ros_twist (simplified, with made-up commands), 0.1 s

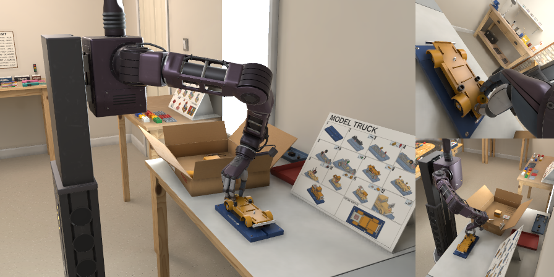R 336 -229 56, 0 0 -100, -94 -35 0, 25, tips 12 20 105, 20 58 106, 5 58 105, -8 33 55, -18 33 50. Base. Camera -217 -1262 575, 39 88 -28, 91 -41 -1

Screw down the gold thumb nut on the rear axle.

twist: {linear: {x: -0.007, y: -0.003, z: 0.003}, angular: {x: 0.01, y: 0.01, z: -0.12}}
gripper: {position: 0.016}
thumb: {thumb_x: 0.000, thumb_y: 0.024, thumb_z: 0.000}
index: {index_x: 0.000, index_y: -0.029, index_z: 0.000}
middle: {middle_x: 0.000, middle_y: -0.024, middle_z: 0.000}
ring: {ring_x: 0.000, ring_y: 0.000, ring_z: 0.000}
little: {little_x: 0.000, little_y: 0.000, little_z: 0.000}
cmd_vel: {linear: {x: 0.000, y: 0.000}, angular: {z: 0.00}}
